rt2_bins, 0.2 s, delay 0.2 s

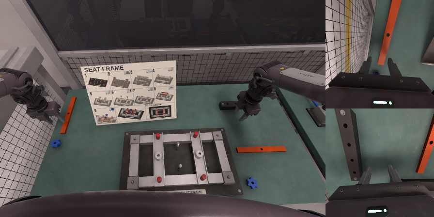R 564 -360 44, 0 0 -100, -98 -19 0, 48. L 486 539 44, 1 0 -100, 22 -97 0, 47. Base. Head 3 56. Camera 128 7 714, 56 2 -83, 4 -100 0

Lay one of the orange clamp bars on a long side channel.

0 128 128 128 128 128 128 144 128 128 128 128 128 128 145 133 145 119 128 128
